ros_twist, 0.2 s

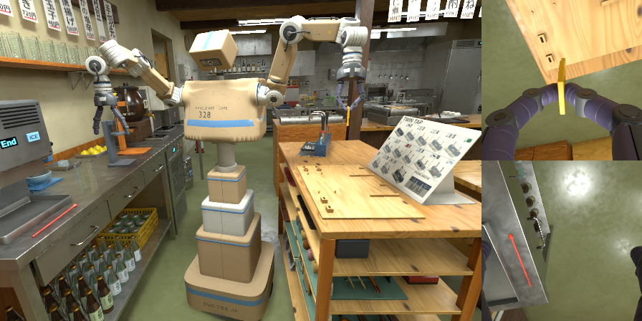R 490 -283 1139, 0 0 -100, 0 100 0, 126, tips 0 -74 146, 0 74 147. L 305 580 1198, 17 -1 -98, 3 100 0, 0, tips 0 8 145, 0 -7 146. Base. Camera 1246 467 1296, -91 -28 -30, -28 96 -4

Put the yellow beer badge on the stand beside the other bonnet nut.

right_twist: {linear: {x: 0.004, y: -0.001, z: 0.002}, angular: {x: 0.00, y: 0.01, z: 0.00}}
right_gripper: {position: 0.126}
right_thumb: {thumb_x: 0.000, thumb_y: 0.000, thumb_z: 0.000}
right_index: {index_x: 0.000, index_y: 0.000, index_z: 0.000}
left_twist: {linear: {x: 0.000, y: -0.001, z: 0.001}, angular: {x: 0.00, y: 0.00, z: 0.00}}
left_gripper: {position: 0.000}
left_thumb: {thumb_x: 0.000, thumb_y: 0.000, thumb_z: 0.000}
left_index: {index_x: 0.000, index_y: 0.000, index_z: 0.000}
cmd_vel: {linear: {x: -0.057, y: 0.000}, angular: {z: 0.19}}
